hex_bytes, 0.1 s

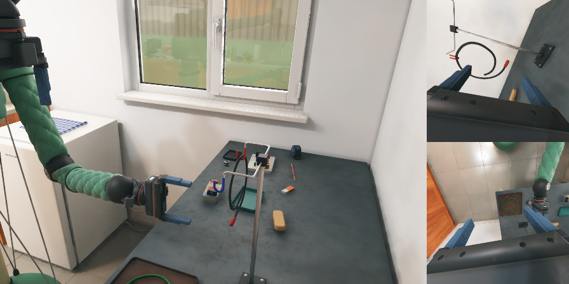R -351 162 537, 0 100 0, 25 0 97, 110. L -64 484 712, 96 1 -29, -2 100 -4, 110. Camera 1511, 1 38 92, 100 -2 0

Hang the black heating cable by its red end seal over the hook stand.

8008008008008008000007F97FF801800800800000
